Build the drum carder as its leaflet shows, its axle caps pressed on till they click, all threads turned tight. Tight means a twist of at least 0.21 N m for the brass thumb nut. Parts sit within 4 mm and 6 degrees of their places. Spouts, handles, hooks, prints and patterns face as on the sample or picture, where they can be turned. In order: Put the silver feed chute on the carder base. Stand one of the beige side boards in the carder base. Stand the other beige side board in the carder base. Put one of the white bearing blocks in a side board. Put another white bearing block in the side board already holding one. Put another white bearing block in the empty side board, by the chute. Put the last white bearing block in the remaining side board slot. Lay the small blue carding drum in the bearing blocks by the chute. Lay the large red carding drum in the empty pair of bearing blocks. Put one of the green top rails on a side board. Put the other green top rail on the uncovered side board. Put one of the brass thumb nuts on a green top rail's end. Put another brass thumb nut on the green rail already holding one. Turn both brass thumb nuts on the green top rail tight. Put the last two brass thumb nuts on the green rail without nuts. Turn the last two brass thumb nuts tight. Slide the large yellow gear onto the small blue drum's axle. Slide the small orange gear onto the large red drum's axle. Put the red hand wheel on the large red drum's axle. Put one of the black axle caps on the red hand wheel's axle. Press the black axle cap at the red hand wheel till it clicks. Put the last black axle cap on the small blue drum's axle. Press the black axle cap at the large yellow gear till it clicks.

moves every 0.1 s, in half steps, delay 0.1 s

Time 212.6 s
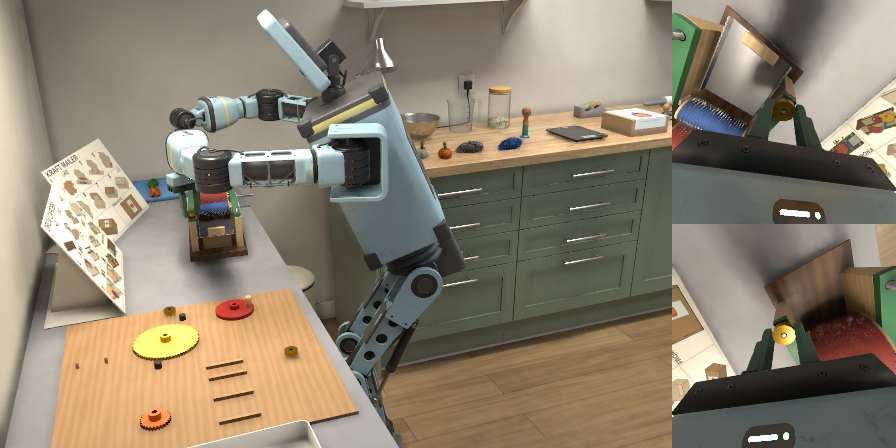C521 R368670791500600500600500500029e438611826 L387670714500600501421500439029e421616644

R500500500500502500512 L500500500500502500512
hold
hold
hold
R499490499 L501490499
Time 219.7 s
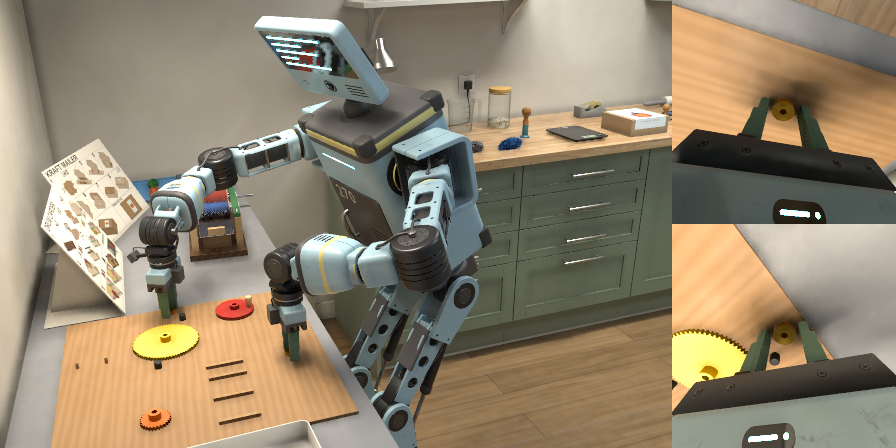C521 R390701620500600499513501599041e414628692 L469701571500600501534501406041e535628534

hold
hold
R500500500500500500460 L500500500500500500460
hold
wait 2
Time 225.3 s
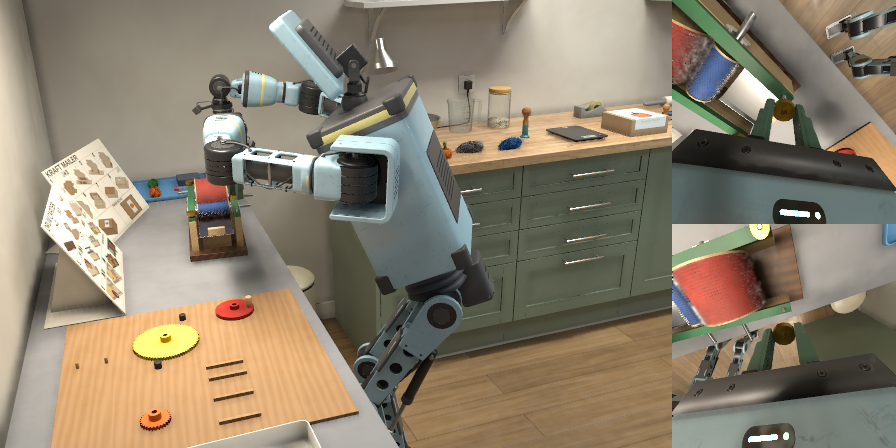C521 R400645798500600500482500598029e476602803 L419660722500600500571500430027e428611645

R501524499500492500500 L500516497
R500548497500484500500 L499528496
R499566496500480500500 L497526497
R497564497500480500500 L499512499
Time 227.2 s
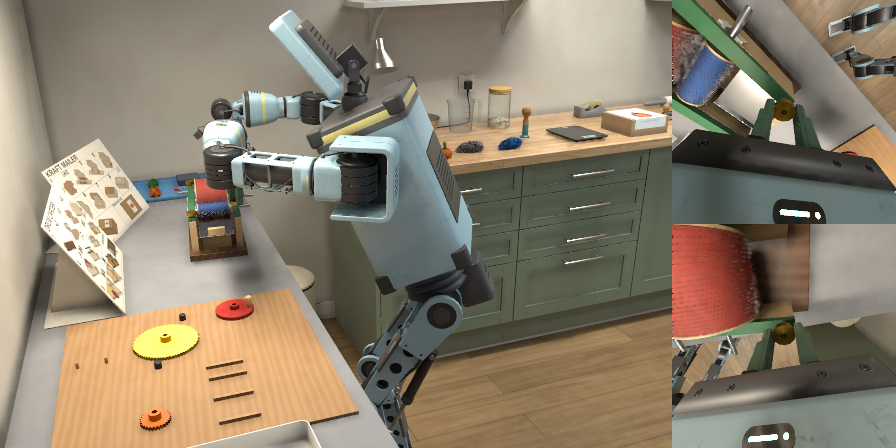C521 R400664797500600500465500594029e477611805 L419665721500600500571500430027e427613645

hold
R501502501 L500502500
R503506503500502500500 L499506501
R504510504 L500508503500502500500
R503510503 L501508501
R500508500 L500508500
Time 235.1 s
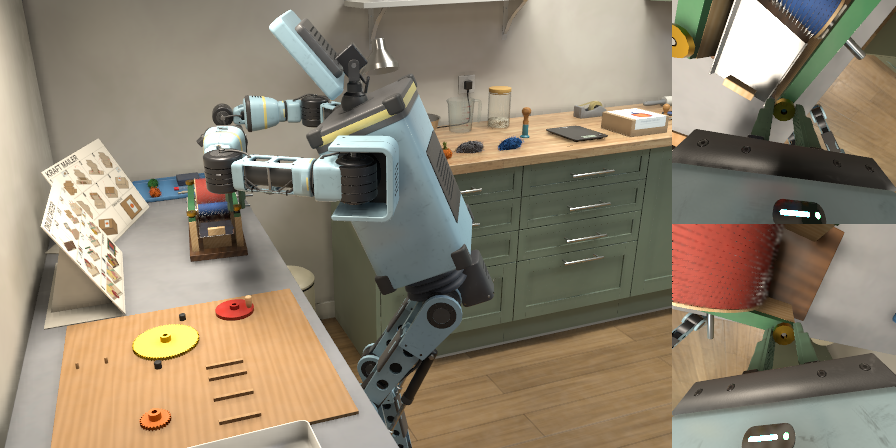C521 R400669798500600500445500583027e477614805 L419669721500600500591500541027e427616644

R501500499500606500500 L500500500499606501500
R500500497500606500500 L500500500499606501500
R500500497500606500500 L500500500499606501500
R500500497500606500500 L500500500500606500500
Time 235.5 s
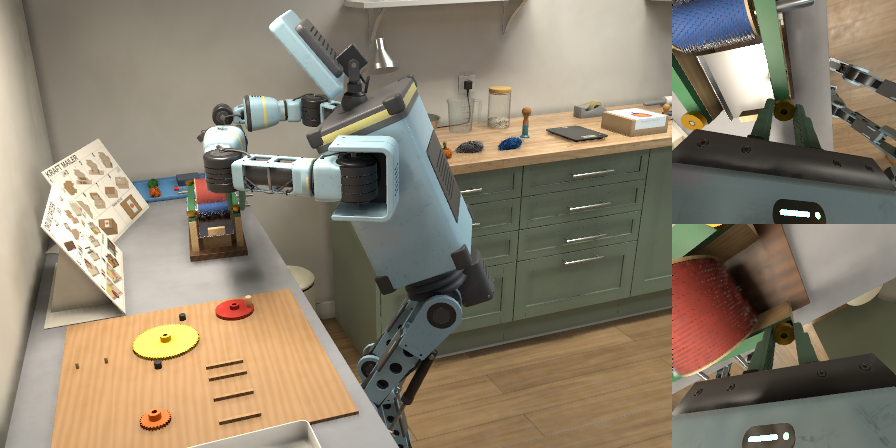C521 R400669798500600500529500596027e477613805 L419669721500600500589500455027e427615645

R500500497500604500500 L500500500500606500500
R500500497500604500500 L501500501499606501500
R500500497500606500500e500490500 L501500501499606501500
R500500497500606500500 L501500501499606499500
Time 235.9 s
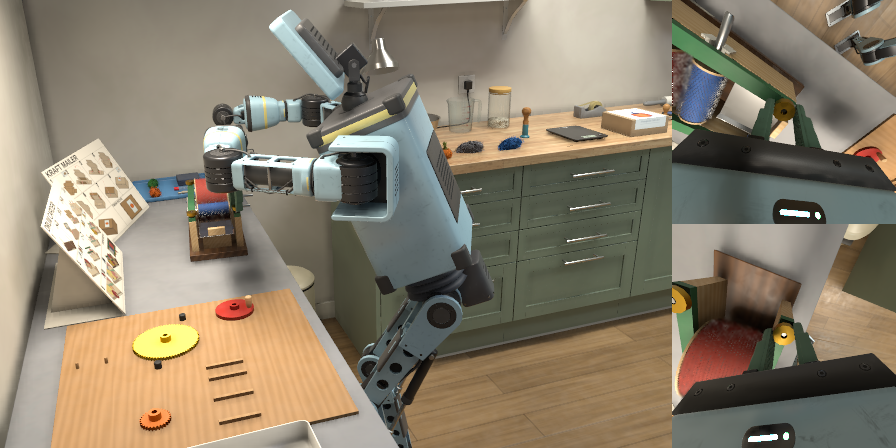C521 R400669798500600499583501556027e478612806 L419669721499600500541501409027e427615644

R500500497501606499500 L500500500499606499500
R499500499500606500500 L500500500500606500500
R499500499500604500500 L501500501500606500500
R499500499500604500500 L501500501497606500500
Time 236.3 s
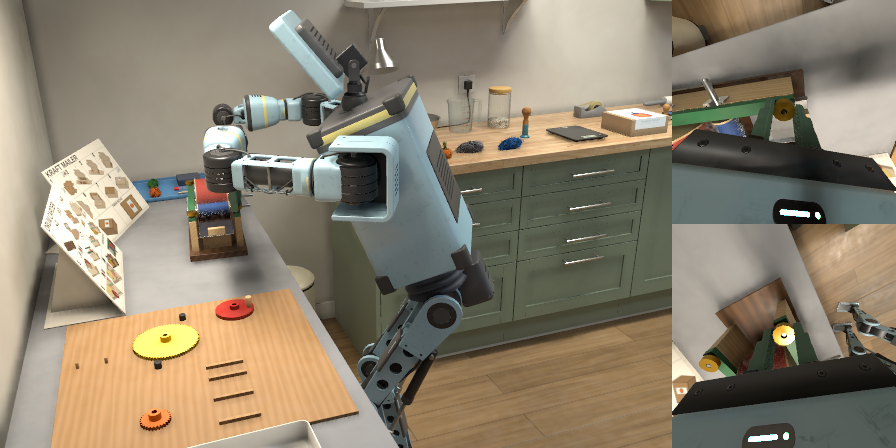C521 R400669798500600500596500472027e478612805 L419669721500600501456501410027e427615644

R499500499500606500500 L501500501497606500500
R499500499500606500500 L501500501499606501500
R499500499500598500500 L500500500499598501500
R499500499500562500500 L500500500500562500500
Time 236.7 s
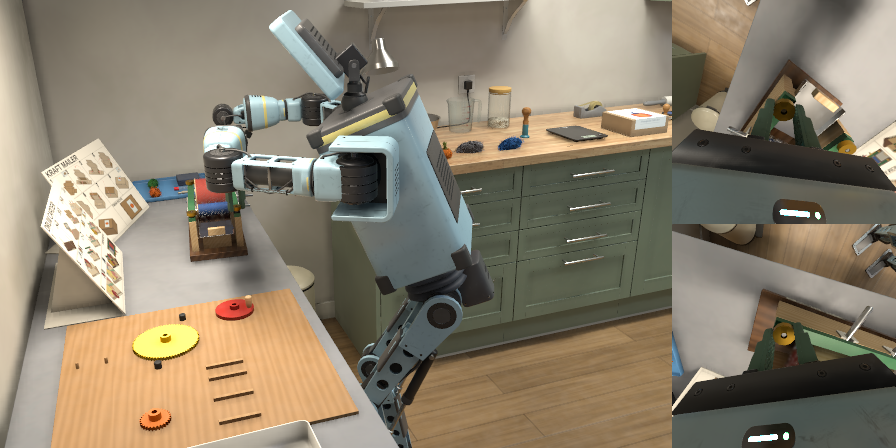C521 R400669798500600500557500418027e478612805 L419669721500600501409500458027e427615644

R499500499500524500500 L501500501500524500500
hold
hold
R500500500500496500510 L500500500500496500510
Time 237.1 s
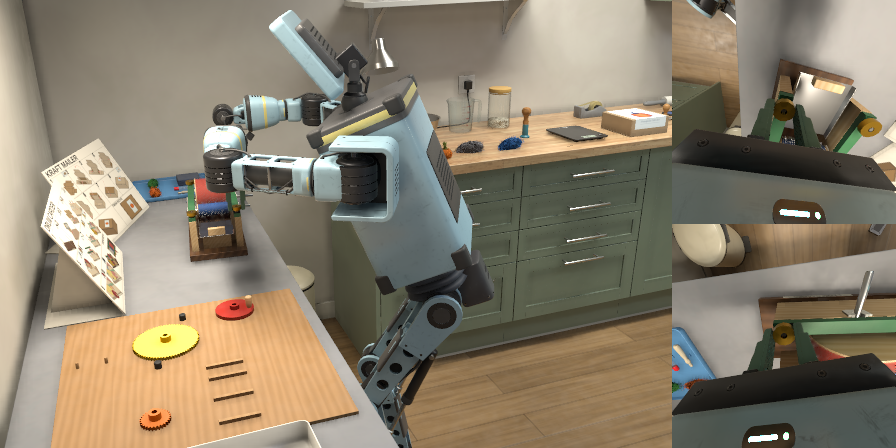C521 R400669798500600500541500409027e478612805 L419669721500600501403500475027e427615644

R500500500500484500500 L500500500500486500500
R500500500500450500500 L500500500500450500500
R500500500500416500500 L500500500500414500500
R500500500500398500500e500496500 L500500500500398500500
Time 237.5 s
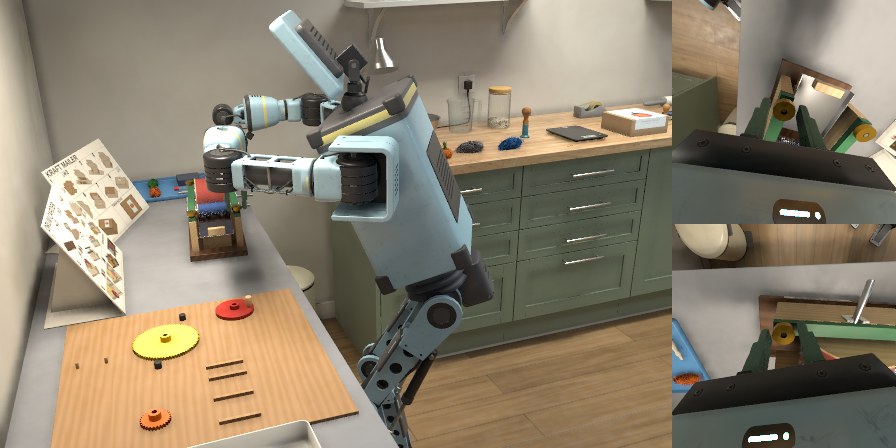C521 R400669798500600500569500428037e478613805 L419669721500600501417500444037e427615644

R500500500500394500500 L500500500500396500500
R499500499500394500500 L500500500500394500500
R500500500500394500500 L500500500501394501500
R500500500500394500500 L500502500501394501500
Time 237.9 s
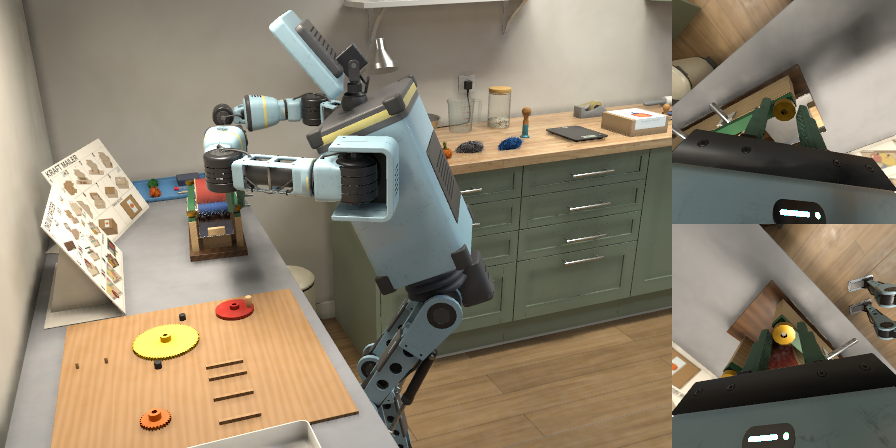C521 R400669798500600500600500498037e477612805 L419669722499600500480500402037e427615645

R501500499500394500500 L499500499500394500500
R501500499500396500500 L500500500501394499500
R500500500500396500500 L500500500503396500500
R500500500500394500500e500496500 L500500500500396500500
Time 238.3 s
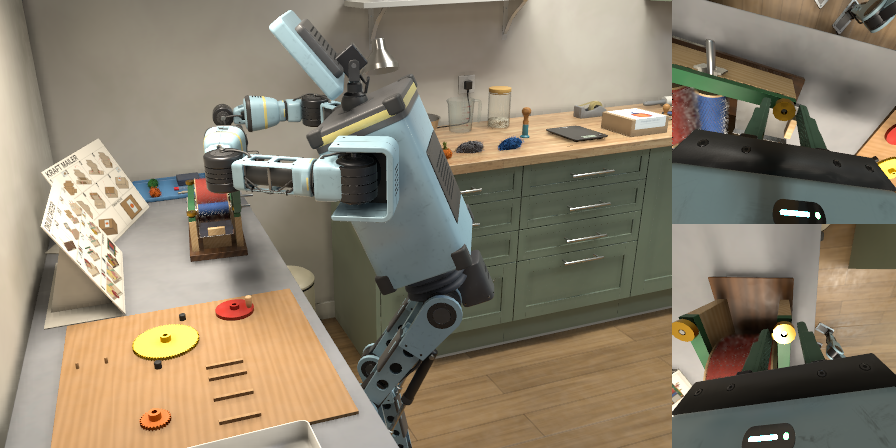C521 R400669798500600500579500561037e478613806 L419669722500600501547501412037e427616644

R500500500500394500500 L500500500500394500500
R500500500500394500500 L500500500500394500500
R501502501500394500500 L500500500501394501500
R500500500500394500500 L500500500501394501500
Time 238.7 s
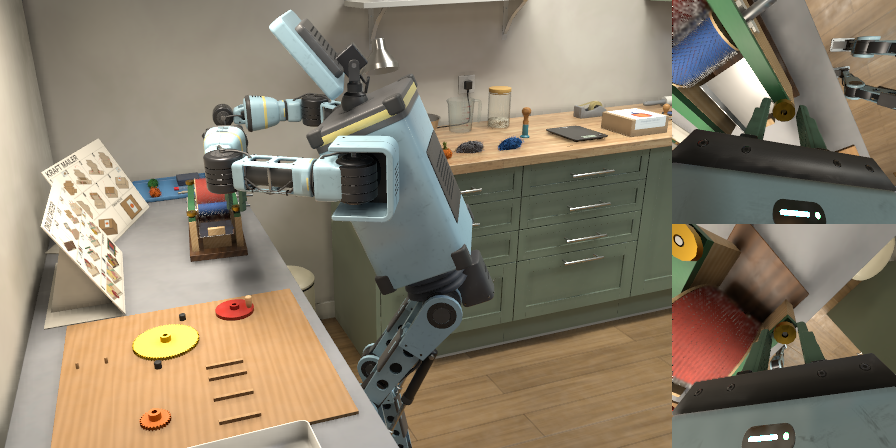C521 R400669798500600500513500599037e478613806 L419670721500600500595500470037e427616645

R501498501500396500500 L500500500501394501500
R500500500500396500500 L500500500501394499500
R501500501500394500500 L500500500501396499500
R500502500500394500500e500496500 L500500500500396500500
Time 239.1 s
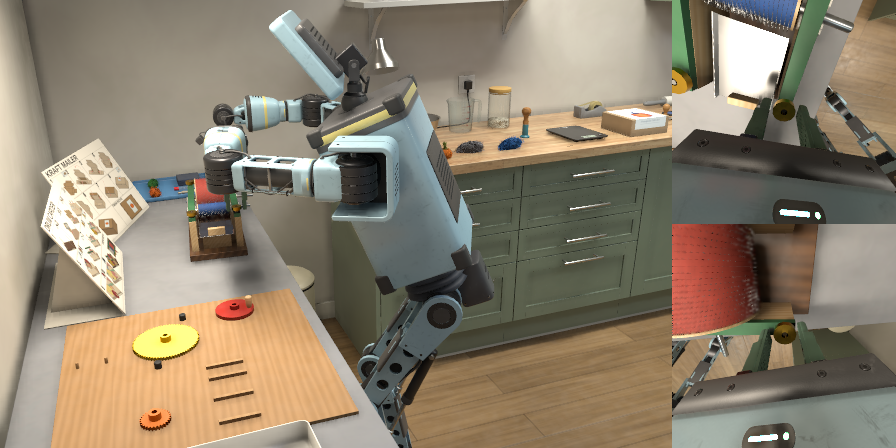C521 R400669798500600500432500573037e478614806 L419670721500600500584500554037e427617645

R500500500500394500500 L500500500500394500500
R500500500500394500500 L501500501501394501500
R501500501501394499500 L500500500501394501500
R501500501501396499500 L500500500500394500500e500494500
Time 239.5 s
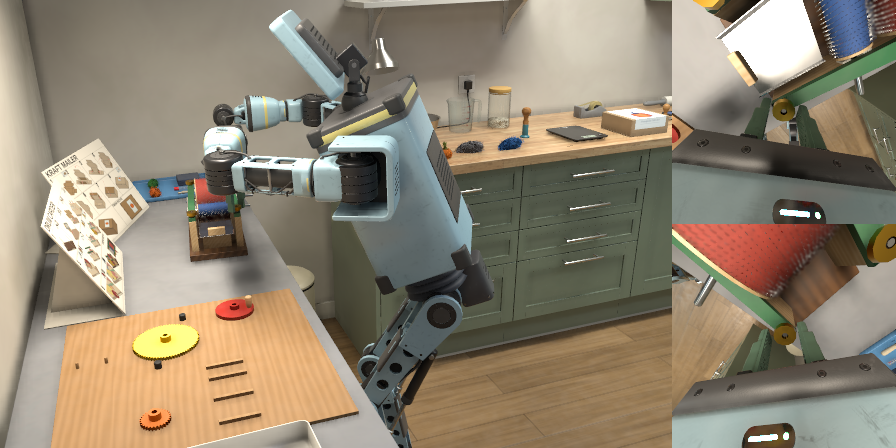C521 R400669798499600500401499514037e478613806 L419669722500600501531500595037e427617645

R500500500499396499500 L500500500500394500500
R499500501499394499500 L500500500500394500500
R499500501500394500500 L500500500500396500500
R499500499500394500500 L500500500501396499500
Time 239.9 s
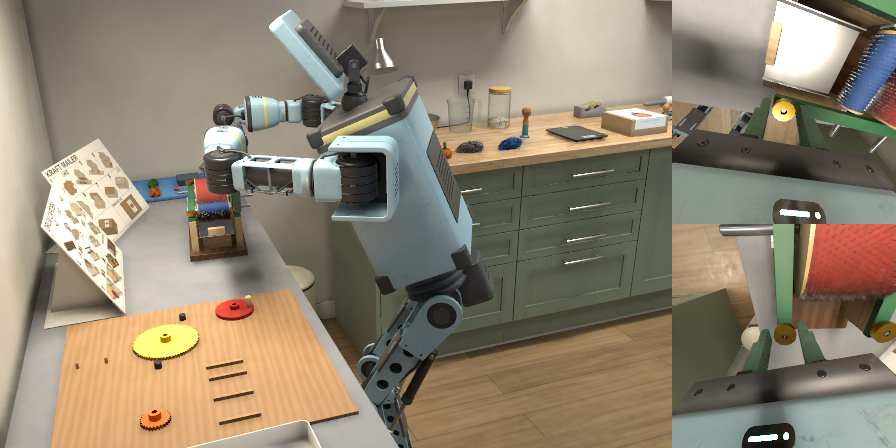C521 R400669798500600500426500433037e478614806 L419670721500600500447500585037e427616645

R499500499500402500481 L500500500501402501481
R500500500500442500500 L500500500500440500500
R500500500500490500500 L500500500500490500500
R500500500500544500500e500492500 L500500500500546500500
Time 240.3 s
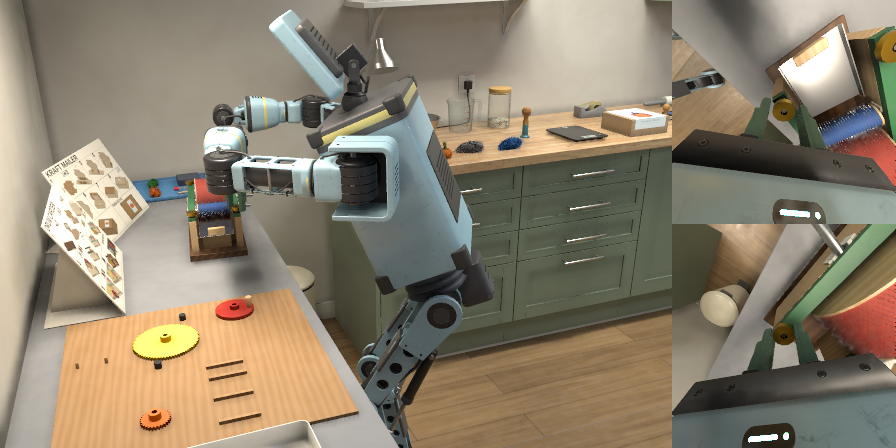C521 R400669798500600500462500407027e478614806 L419669721500600500415500553037e427617645

R500500500500586500500 L501500499500586500500
R500500500500604500500 L500500500500602500500
R500500500500606500500 L500500500500604500500
R500500500500604500500 L500500500500606500500
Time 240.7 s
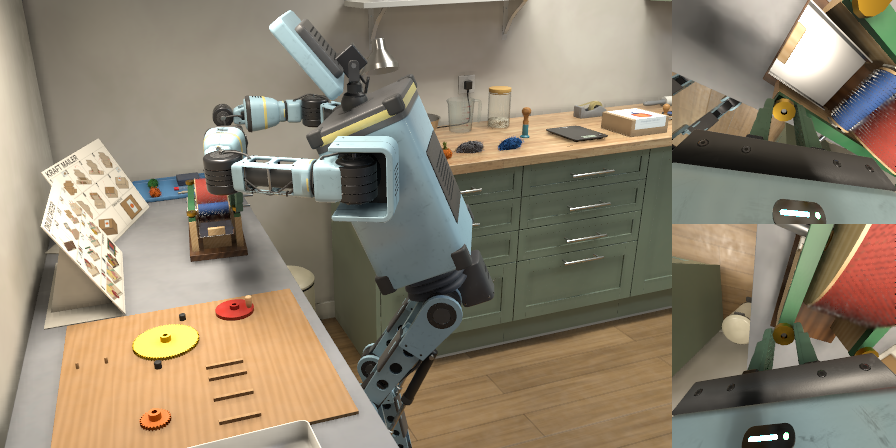C521 R400669798500600500411500454027e478613806 L419670721500600501470499595029e427617644

R501500499500604500500 L500500500497606500500
R501500499500606500500 L500500500499606501500
R501500499500606500500 L500500500500606500500
R501500499500606500500e500492500 L500500500500606500500
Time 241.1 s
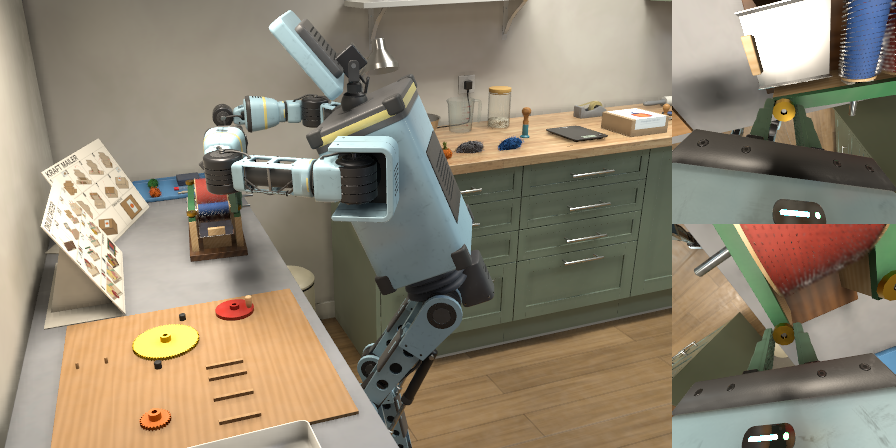C521 R400669798500600500402500520027e478614806 L419670721500600501537500593029e427616644

R501500499500606500500 L500500500500604500500
R501500499500604500500 L500500500500606500500
R501500499500604500500 L500500500499606501500
R501500499501606499500 L500500500499606501500
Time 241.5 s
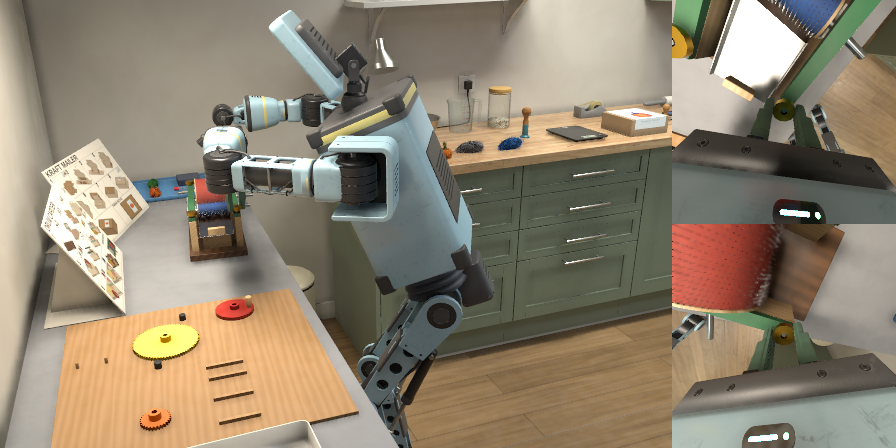C521 R400669798500600500444500583027e478613806 L419670721500600501592500540029e427616644

R501500499501606499500 L500500500499606501500
R501500499500606500500 L500500500500606500500
R501500499500606500500 L500500500500606500500
R501500499500604500500 L500500500500606500500
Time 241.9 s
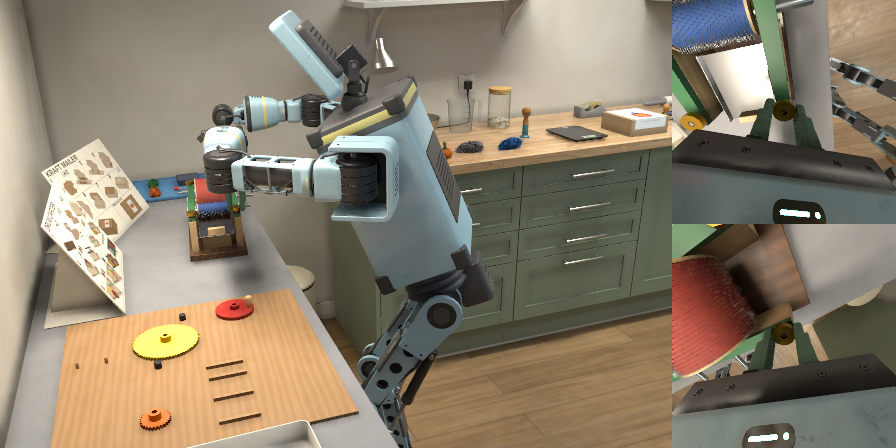C521 R400669798500600500519500598027e477613805 L419670721500600501593500464029e427616644

R500500497500604500500e503492500 L500500500499606501500
R500500497500606500500 L500500500499604501500
R500500497500606500500 L500500500499604499500
R500500497500604500500 L501500501499606499500
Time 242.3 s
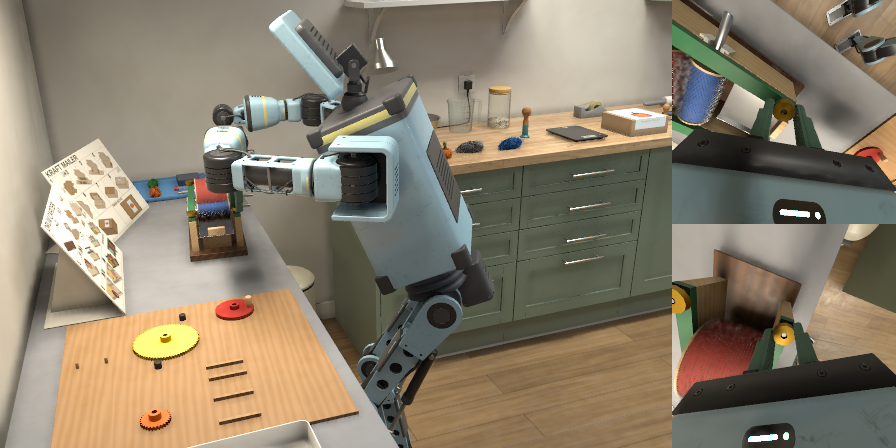C521 R400669798500600500588501548027e478612806 L419670721500600501532501405029e427616644

R500500497500604500500 L501500501497606500500
R500500497500606500500 L501500501499606501500
R500500497500606500500 L501500501500606500500
R500500497500604500500 L500500500499606499500
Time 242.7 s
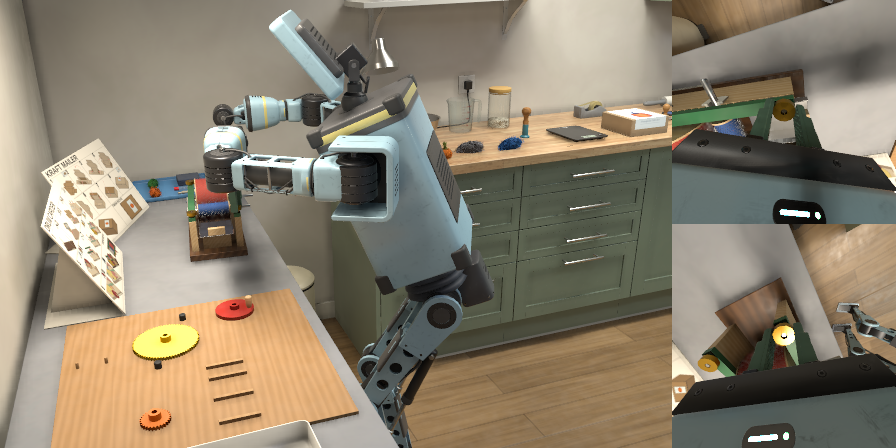C521 R400669798499600500596500473027e478613806 L419670721499600501456500410029e427615644

R499500499500604500500 L500500500499606499500
R499500499500606500500e499492499 L500500500500606500500
R499500499500598500500 L500500500500598500500
R499500499500562500500 L500500500500562500500
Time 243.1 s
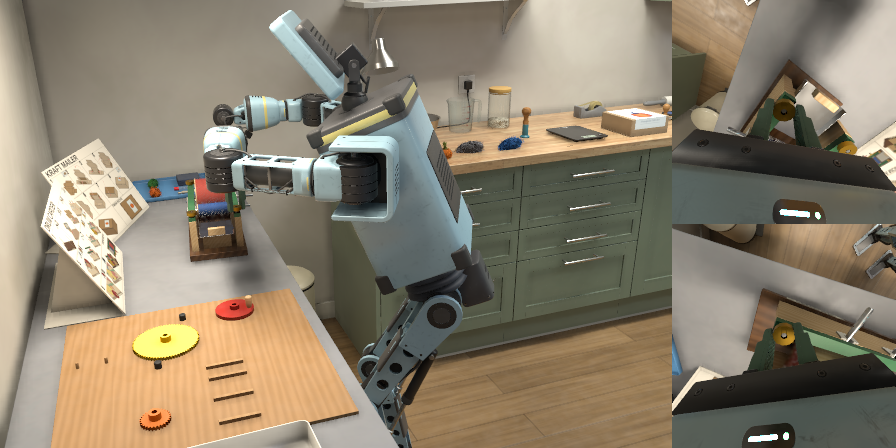C521 R400669798499600500558500419027e478612806 L419670721500600501409500457029e427616644

R499500499500524500500 L500500500500524500500
hold
hold
R499500499500494500510 L500500500500496500510
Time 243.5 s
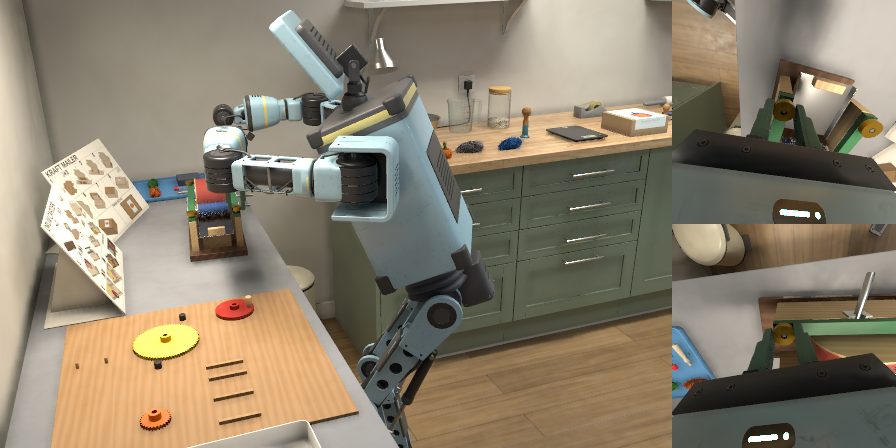C521 R400669798499600500542500409027e478612806 L419670721500600501403500475029e427616644

R499500499500484500500 L500498500500486500508
R499500499500450500500 L500500500500450500500
R500500500500416500500 L500500500500414500500
R500500500500398500500 L500500500500398500500
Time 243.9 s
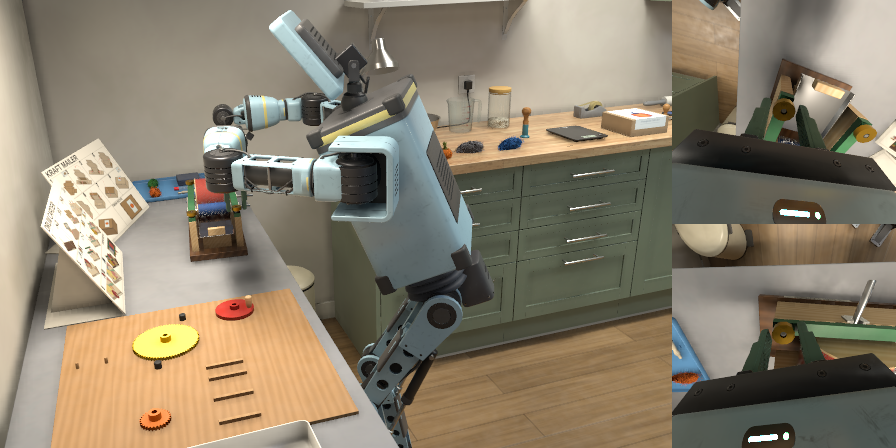C521 R400669798499600500570500429037e478612806 L419670721500600501417500444037e427616644

R500500500500394500500 L500500500500396500500
R500500500500394500500 L500500500500394500500
R500500500500394500500 L500500500501394501500
R500500500500394500500 L500500500501394501500
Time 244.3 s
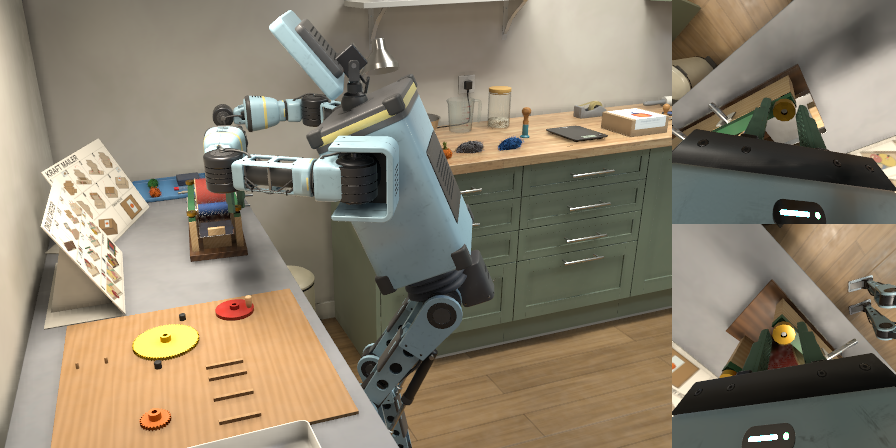C521 R400669798500600499600500499037e478613806 L419670722499600500481500402037e427616645

R501500499500394500500e500494500 L500500500500394500500
R501500499500396500500 L500500500501394499500
R500500500500396500500 L500500500503396500500
R500500500500394500500 L499500499500396500500
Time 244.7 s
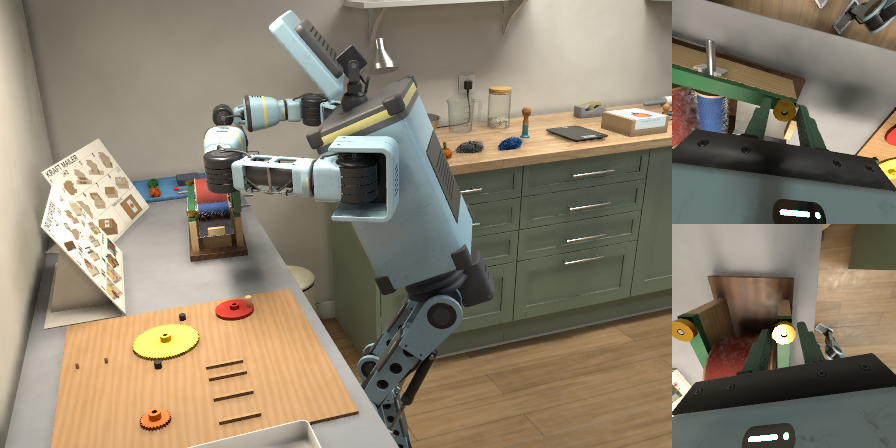C521 R400669798500600499572500569037e477613805 L419670721500600501555501417037e427616644

R500500500500394500500 L500500500500394500500
R501500501500394500500 L500500500500394500500
R501500501500394500500 L500500500501394501500
R500500500500394500500 L500500500501394501500
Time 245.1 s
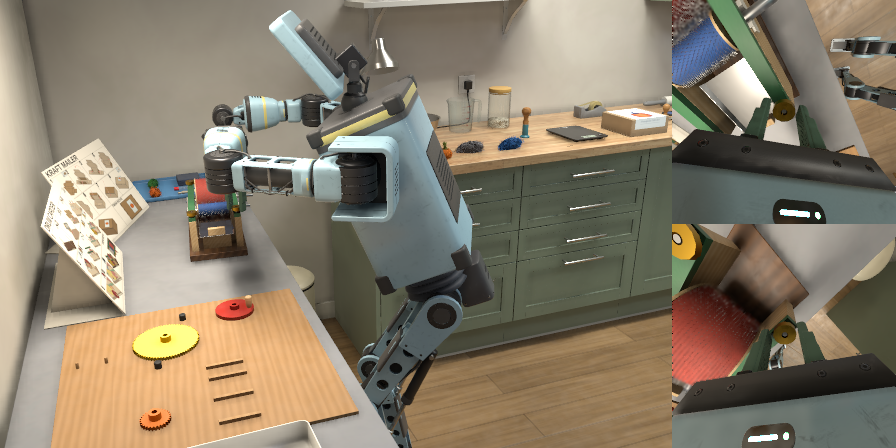C521 R400669798500600500512500599037e478613806 L419670721500600500595500470037e427616645

R500500500500394500500 L500500500500394500500
R500500500500396500500 L500500500501394499500
R500500500500396500500e500494500 L501500501503396500500
R500500500500394500500 L500500500501396501500
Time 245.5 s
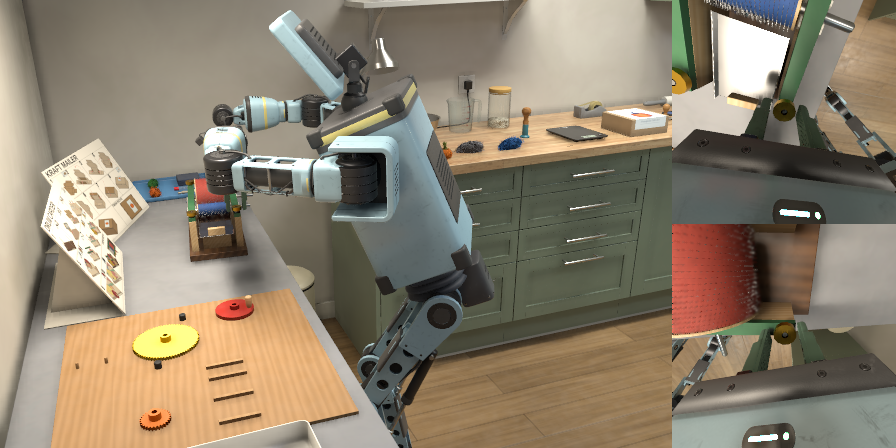C521 R400669798500600500432500573037e478613806 L419670721500600501584500554037e427617644

R500500500500394500500 L500500500500394500500
R501500501499394499500 L500500500500394500500
R501500501499394499500 L500500500500394500500e500494500
R500500500500394500500 L500500500500394500500
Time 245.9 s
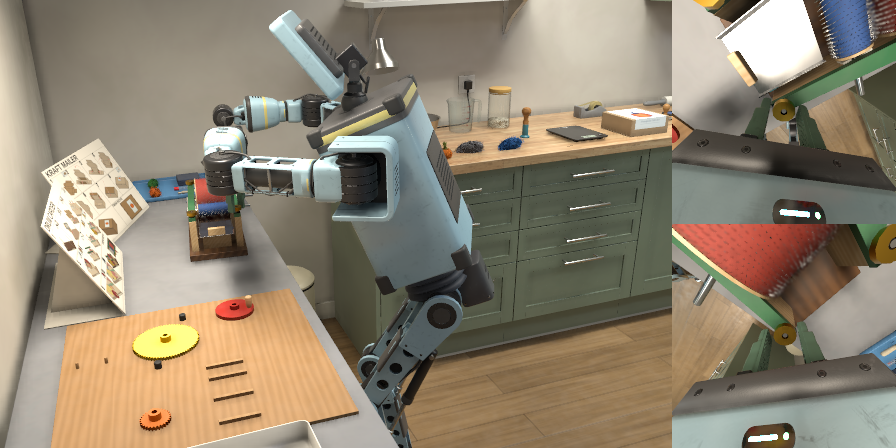C521 R400669798500600500401500513037e478613806 L419670721500600500531500595037e427617645

R500500500500394500500 L500500500500394500500
R499500501500396500500 L500500500500396500500
R499502501500396500500 L500500500501396501500
R500500500500394500500 L500500500501394501500
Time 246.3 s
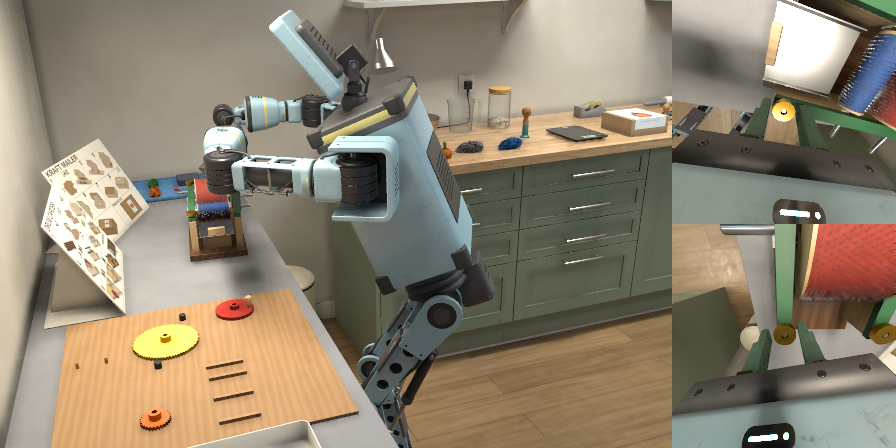C521 R400669798500600500420500440037e478614806 L419670721500600500455500589037e427617645

R500500500500402500481 L500500500501402499482
R500500500500442500500 L500500500500442500500
R500500500500490500500e500492500 L500500500500490500500
R500500500500544500500 L500500500500544500500
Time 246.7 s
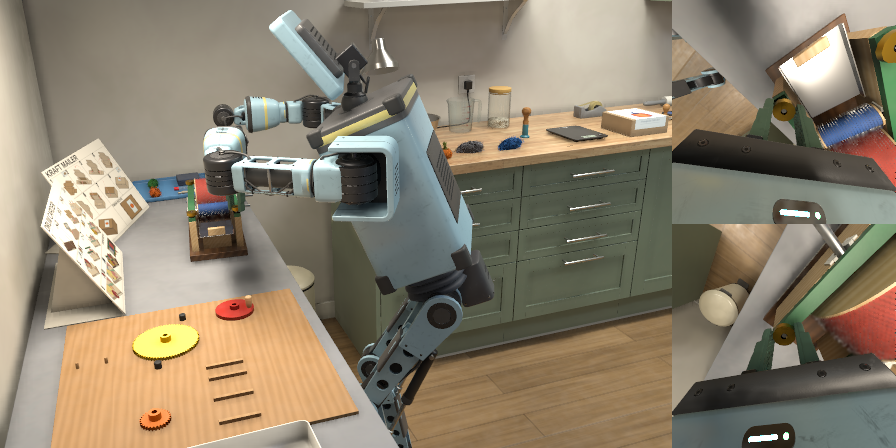C521 R400669798499600500463500407027e478614806 L419670721500600500415499553029e427617645

R500500500500586500500 L500500500500584500500
R500500500500604500500 L500500500500602500500
R500500500500606500500 L500500500500606500500
R500500500500604500500 L500500500499606501500
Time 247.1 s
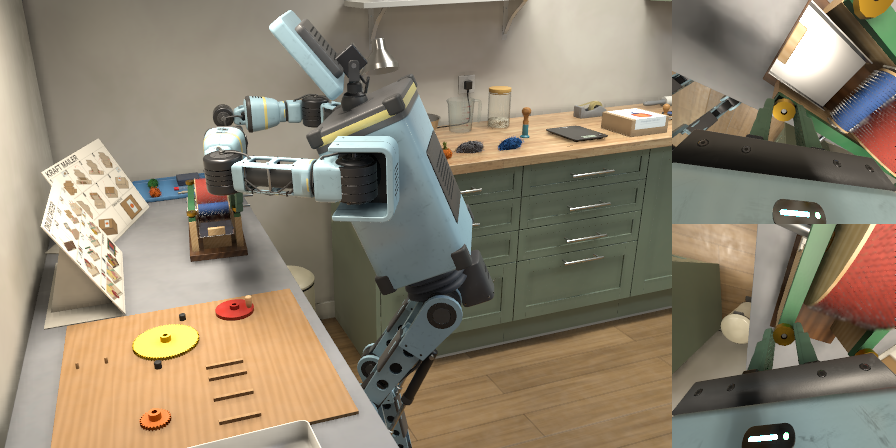C521 R400669798500600500412500453027e478614806 L419670721500600501470499595029e427617644

R501500501500604500500 L500500500499606501500
R501500501500606500500 L500500500497606500500
R503500500500606500500e497494500 L500500500497606500500
R503500500500606500500 L500500500499606501500
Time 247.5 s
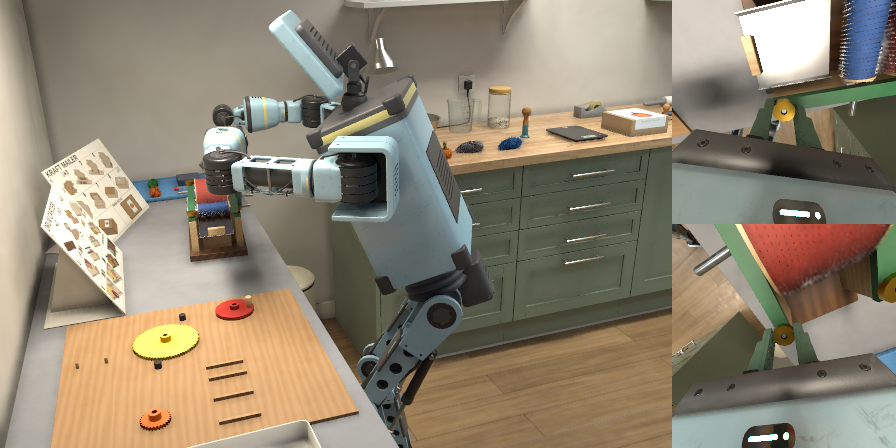C521 R400669798500600500402500519027e478614806 L419670721500600500537500593029e427616645

R503500500500606500500 L500500500500606500500
R503500500500606500500 L500500500499606501500
R501500499500606500500 L500500500499606501500
R501500499500606500500 L500500500499606501500
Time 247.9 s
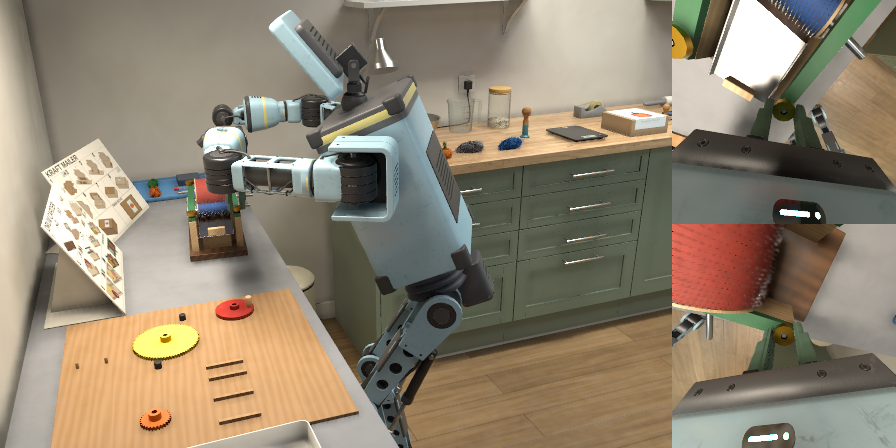C521 R400669798500600500444500583027e477614805 L419670721500600500592500540029e427616644

R503500497500606500500 L500500500499606501500
R503500497500604500500e501492501 L500500500500606500500
R503500497500604500500 L500500500500606500500
R503500497501606499500 L500500500500604500500
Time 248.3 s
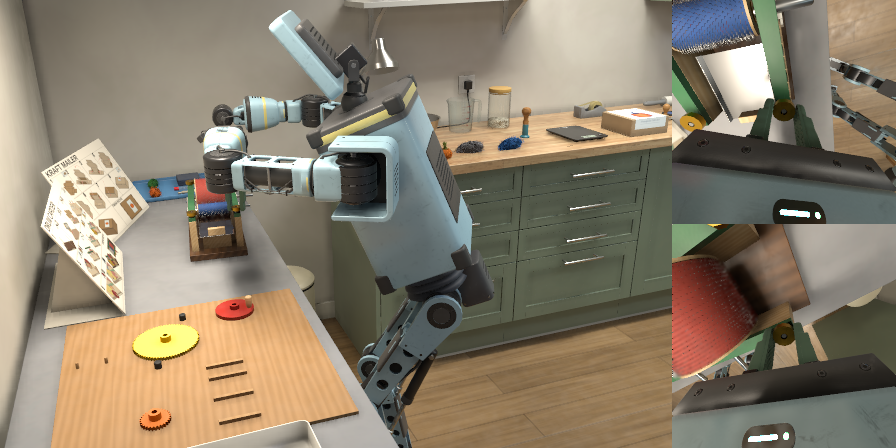C521 R400669798500600500518500598027e478613806 L419670721500600501593500464029e427616644

R503500497500606500500 L500500500499604501500
R503500497500604500500 L500500500499606501500
R501500496500604500500 L500500500497606500500
R501500496499606499500 L500500500499606499500
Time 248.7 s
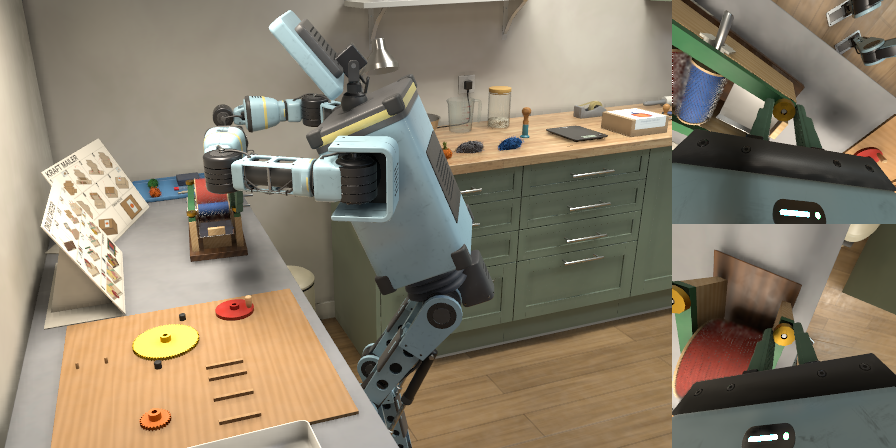C521 R400670798499600500587501549027e478613806 L419670721499600501532501405029e427616644

R500500497499606499500 L500500500499606499500
R500500497500604500500 L500500500500606500500
R500500497500604500500e499492499 L500500500500606500500
R500500497500606500500 L500500500499606501500
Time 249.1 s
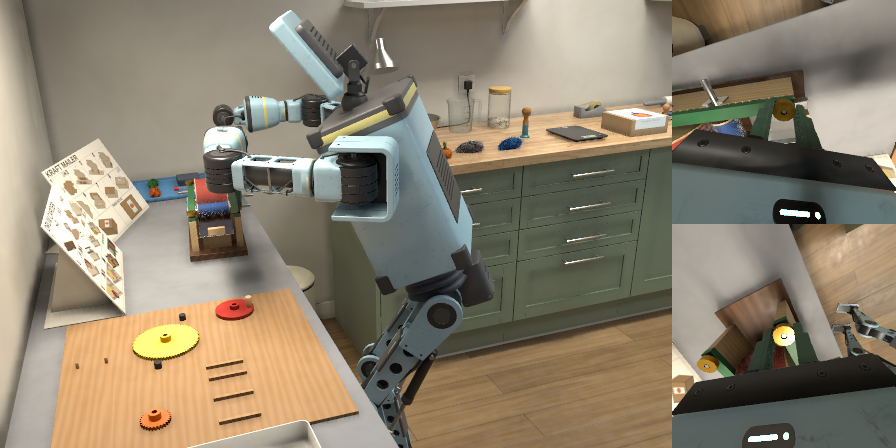C521 R400670798500600500599500483027e478613806 L419670721500600501465501406029e427616644

R500500497500606500500 L500500500499606501500
R500500497500606500500 L500500500497606500500
R499500499500598500500 L500500500497598500500
R499500499500562500500 L500500500499562501500
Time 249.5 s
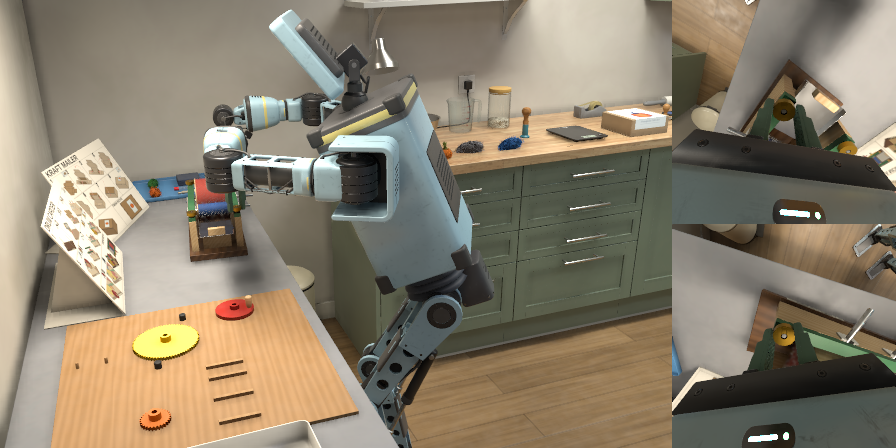C521 R400670798500600500558500419027e478612806 L419670721500600500409500458029e427615645

hold
R499500499500504500500 L500500500500504500500
hold
hold
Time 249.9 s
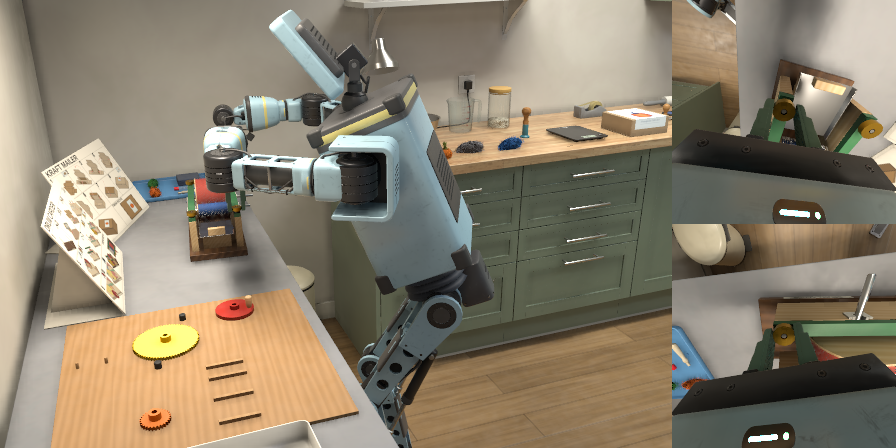C521 R400670798500600500542500409027e478612806 L419670721500600500403500475029e427615644

R499500499500494500510 L500500500500496500510
R499500499500484500500 L500500500500486500508
R499500499500450500500 L500500500500450500500
R500500500500416500500 L500500500501416501500
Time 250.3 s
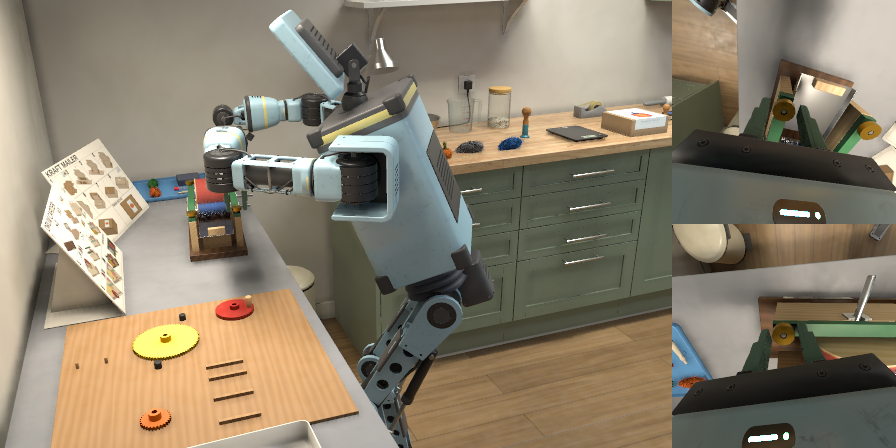C521 R400670798500600500551500414037e478613805 L419670721500600500406500467037e427615645

R500500500500398500500 L500500500501398501500
R500500500500396500500 L500500500500394500500
R500500500500394500500 L500500500501394499500
R500500500500394500500e500494500 L500500500501394499500
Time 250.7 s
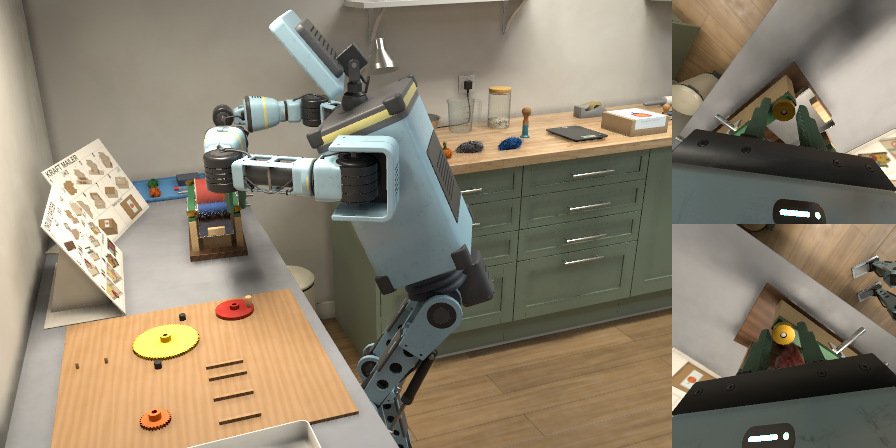C521 R400670798500600500598500480037e478613805 L419670722500600501462500407037e427616645

R500500500500394500500 L499500499500394500500
R500498500500394500500 L500500500500396500500
R501500499500394500500 L500500500501396501500
R500500500500396500500 L500500500501394501500
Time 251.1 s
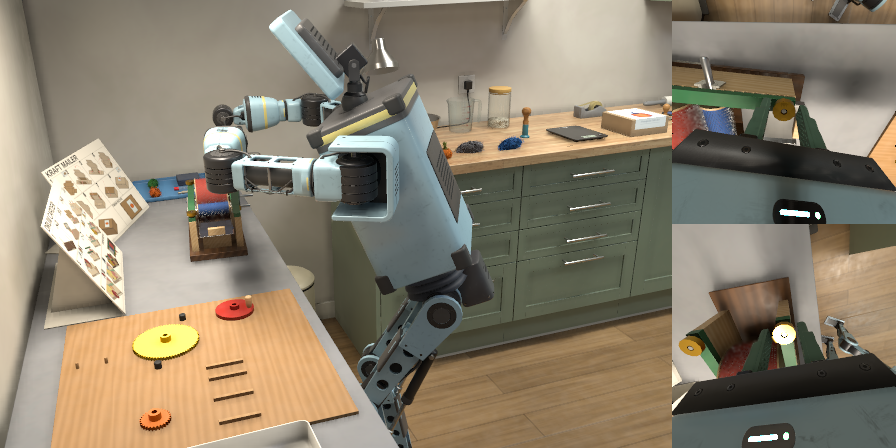C521 R400669798500600500589500546037e478613805 L419670721500600500529500404037e427616645

R500500500500396500500 L500500500500394500500
R500500500500394500500 L500500500500394500500
R500500500500394500500 L500500500500394500500
R501500501500394500500 L500500500503394500500
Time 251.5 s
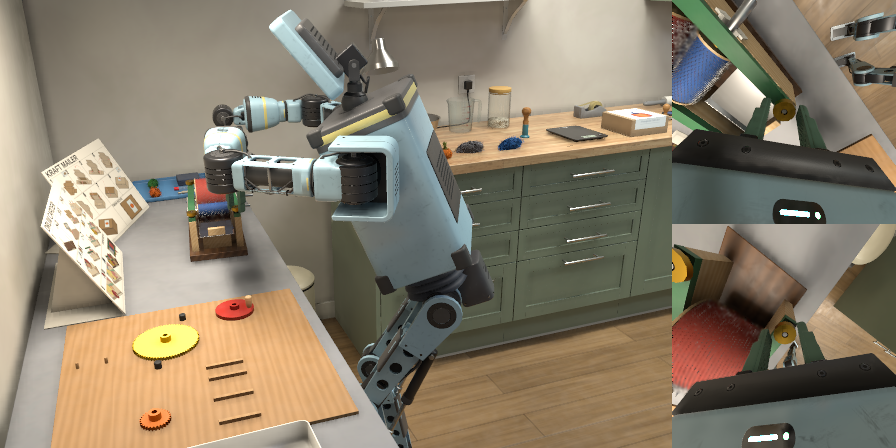C521 R400669798500600500521500598037e478613806 L419670721500600500592500461037e427616645

R503500500500394500500 L500500500503394500500
R501500499500394500500e501494501 L500500500500396500500
R500500500500396500500 L500500500500396500500
R499500501500396500500 L501500501500394500500
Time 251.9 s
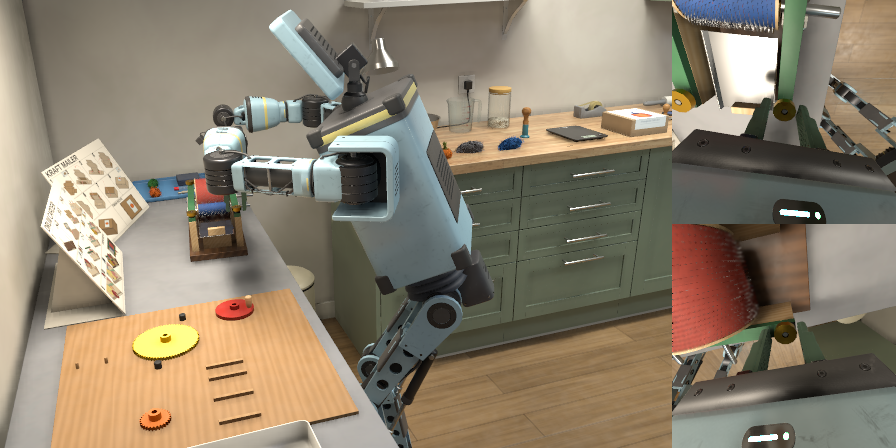C521 R400669798500600500454500589037e478613806 L419670721500600500596500528037e427617645

R500500503500394500500 L500500500500394500500
R500500500500394500500 L500500500501394501500
R500500500500394500500 L500500500501394501500
R500500500501394499500 L500500500500394500500e500494497
